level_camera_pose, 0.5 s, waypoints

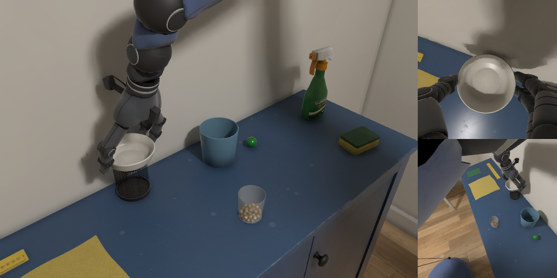R -178 509 671, -29 94 18, 54 0 84, 110, tips 0 -70 176, 15 63 178, -15 61 178. Camera 1443, 0 59 81, 100 0 0
R455627418471594518554500584110t500500500i500500500m500500500

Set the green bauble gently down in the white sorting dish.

R455628418471594518554500584131t500493500i500512500m500515500
